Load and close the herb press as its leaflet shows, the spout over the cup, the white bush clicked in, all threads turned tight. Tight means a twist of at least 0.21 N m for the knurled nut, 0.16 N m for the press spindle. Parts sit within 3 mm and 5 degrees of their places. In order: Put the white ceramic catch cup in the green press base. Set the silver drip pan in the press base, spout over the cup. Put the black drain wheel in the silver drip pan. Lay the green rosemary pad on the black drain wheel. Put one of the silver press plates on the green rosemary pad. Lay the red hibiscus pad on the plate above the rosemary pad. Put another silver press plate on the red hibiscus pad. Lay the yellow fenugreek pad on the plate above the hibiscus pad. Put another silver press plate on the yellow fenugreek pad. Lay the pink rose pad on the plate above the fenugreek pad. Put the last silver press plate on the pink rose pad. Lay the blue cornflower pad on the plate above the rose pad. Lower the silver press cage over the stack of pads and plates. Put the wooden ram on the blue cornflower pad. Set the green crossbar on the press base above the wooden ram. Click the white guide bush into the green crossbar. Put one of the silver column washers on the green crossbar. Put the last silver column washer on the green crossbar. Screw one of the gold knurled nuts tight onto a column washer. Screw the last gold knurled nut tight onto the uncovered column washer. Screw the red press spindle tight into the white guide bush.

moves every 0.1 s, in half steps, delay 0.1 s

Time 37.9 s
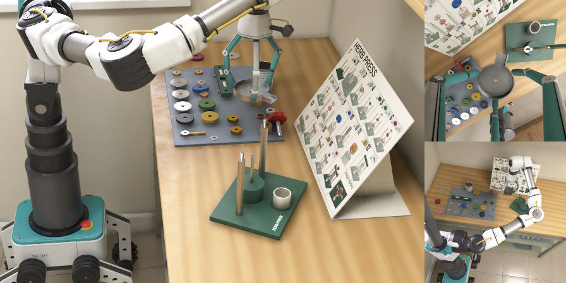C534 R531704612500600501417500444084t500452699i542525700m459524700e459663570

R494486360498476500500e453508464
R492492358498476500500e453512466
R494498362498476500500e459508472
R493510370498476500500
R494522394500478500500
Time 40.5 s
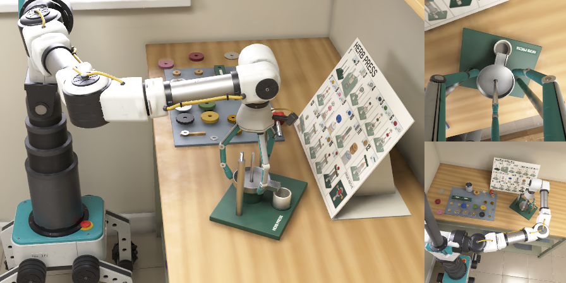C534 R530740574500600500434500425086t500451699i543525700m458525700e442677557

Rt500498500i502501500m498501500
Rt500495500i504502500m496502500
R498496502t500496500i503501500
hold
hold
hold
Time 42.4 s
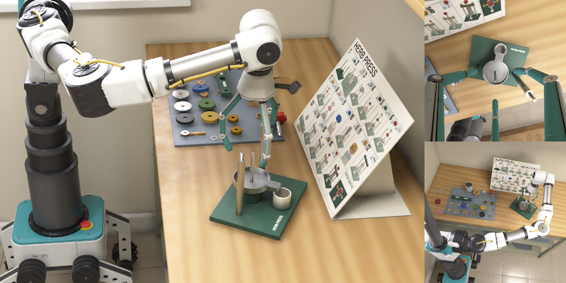C534 R530714574500600500434500425093t500448699i546527700m454527700e446668560

R458426584500488502500t500512500i490494500m510494500
R445460608498488502500t500501500i498499500m502499500
R439494622500486502500t500506499i493496499m507496499
R437516625500486500500t500502500i498499500m502499500
R437538621502486500500t500504500i496497500m504498500
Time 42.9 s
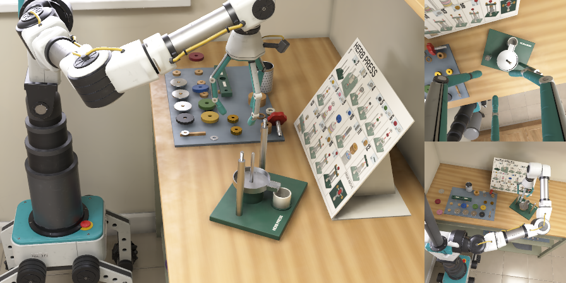C534 R522703590500600500440500420071t500458699i537521700m464521700e446666561

R439552620502484500500t500504500i495497499m505497499
R441560616502484502500t500501500i498499500m501499500e498516496
R441564616502484502500e504512500
R441566616502486502500e514510507
R441568616502486500500e518512509
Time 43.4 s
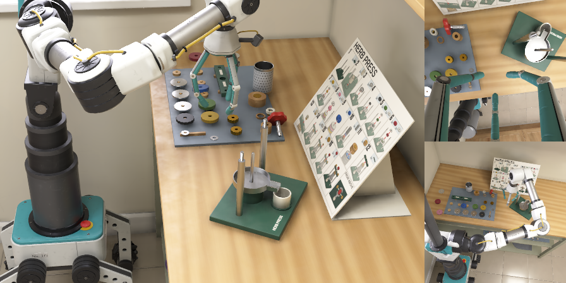C534 R511713614500600500449500414060t500463699i532518699m468518699e446669560

R441568614502486500500e523510513
R441568614502484500500
R441568614502484500500
R443568614500486500500
R445564610500486502500
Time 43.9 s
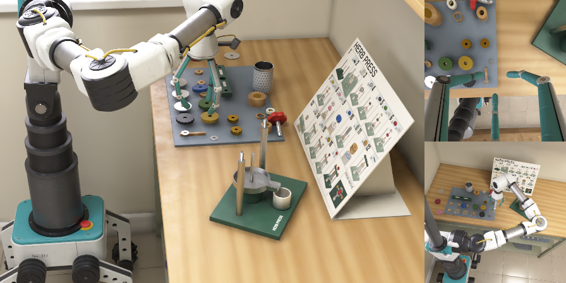C534 R499728637500600500458500409061t500463699i532518699m468518699e453671564

R448560604502486502500
R454550586502484500500
R463538567502486500500
R476524541502490500500e517504515
hold
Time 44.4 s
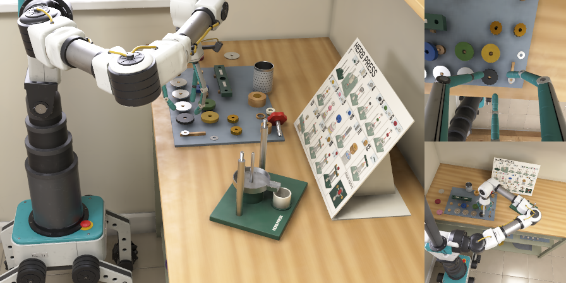C534 R490740656500600500468500405061t500463699i532518699m468518699e464673572

hold
hold
hold
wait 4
R498500502
hold
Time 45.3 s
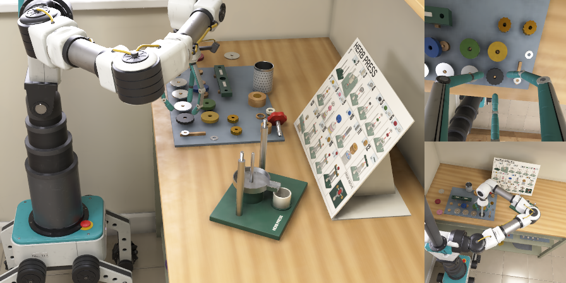C534 R489742659500600500470500405061t500463699i532518699m468518699e466673573

hold
hold
R498516502
R500536504
R498548504
R498546504
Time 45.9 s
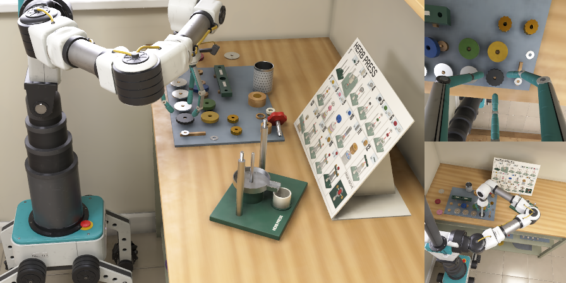C534 R489744659500600500470500405061t500463699i532518699m468518699e466674573

R498532502500498500500
Rt500502500i498499500m502499500
Rt500504500i496498500m504498500
R498500502t500504500m504498500
Rt500504500i496497500m504498500
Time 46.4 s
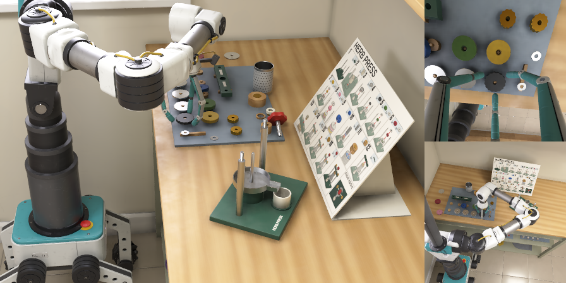C534 R489751659499600500470500404057t500465699i530517700m469518699e466677574

Rt500504500i496497500m504498500
Rt500504500i496497500m504498500
Rt500499500i499500500m501500500
Rt500504499i494497498m506496498
Rt500508498i489494497m511493497
R498484502t500512497i485492496m514492496
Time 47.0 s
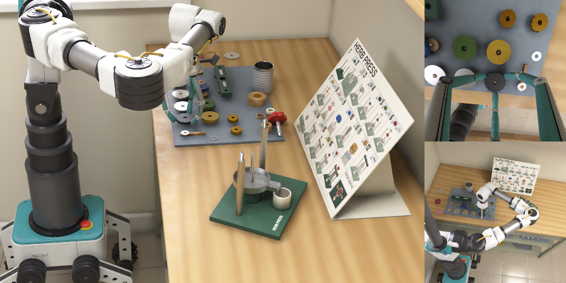C534 R489751659500600500470500404048t500469699i526515699m473515699e466677574

R498460502i486492496
R504432490t500510498
R513414471498494500500m514492496
R526410441498490500500
R538418415500486500500e440482453
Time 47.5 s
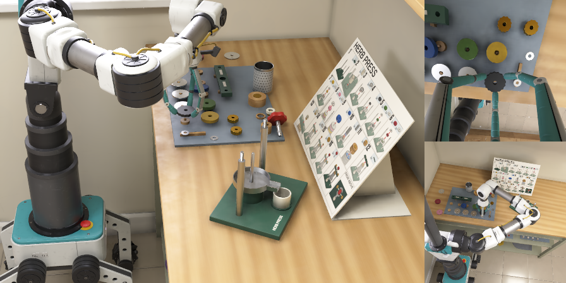C534 R490742657500600500471500404047t500470699i525515699m474515699e465674573

R546428398500486500500e430486447
R553434388500486500500
R553436386500486500500
R555438384498486500500
R555438384498486498500
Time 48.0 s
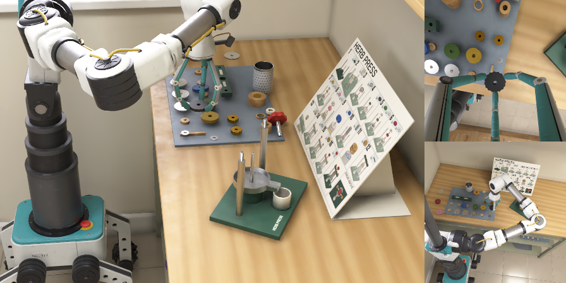C534 R501726635499600501482501402047t500470699i525515699m474515699e451671562

R555438384498484498500
R553438384498484498500
R553438384498486500500
R553438386498486500500e486488491
R553438386498486500500e492484500
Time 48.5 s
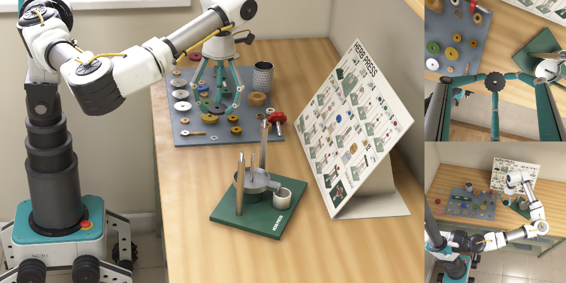C534 R511715613500600501491500400047t500470699i525515699m474515699e446671560

R553440384498484500500e498482502
R555444382498484498500e506482506
R555460384498486498500
R553484388498486498500
R544508404498486500500
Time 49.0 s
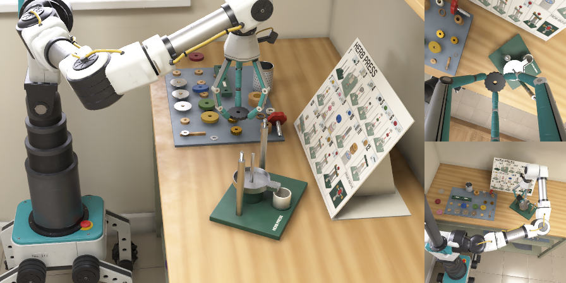C534 R523704589500600501501501400047t500470699i525515699m474515699e446667560

R533526425498484500500
R520528453
R509518476498492498500
hold
hold
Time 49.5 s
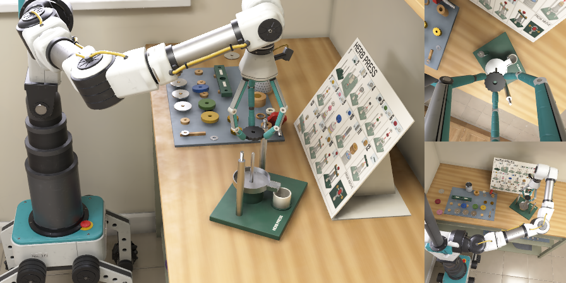C534 R530708574499600500510500401047t500470699i525514699m474515699e447668561

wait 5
R496496504
hold
hold
hold
R498514502
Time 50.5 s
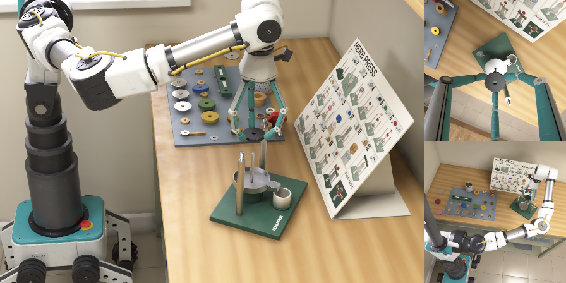C534 R530709574500600500511500401047t500470699i525514699m474515699e447668561

R498532502i487491496
R498556502
R498570502
R498580504
R498582504
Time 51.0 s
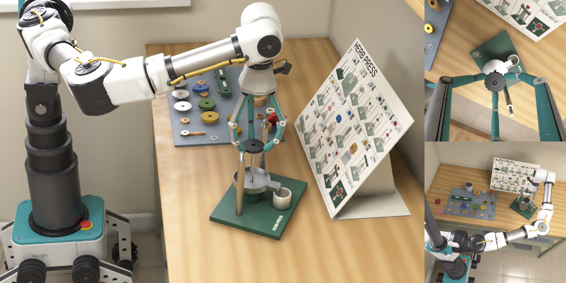C534 R530720574500600500511500401047t500470699i526514699m474515699e445672559

R496584502
R496582502
R498572502
R498556502t500507499i490494498m510494498
R498536502t500502499i496498499m503498499
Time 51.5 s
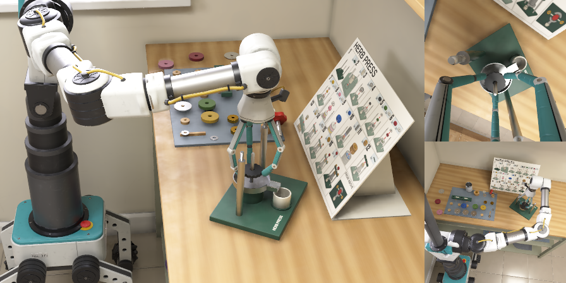C534 R530735574500600500511500401047t500470699i526514699m474515699e443676558

Rt500499500i501500500m499500500
R496506502t500499500i501501500m499501500
Rt500499500m499501500
hold
hold
hold
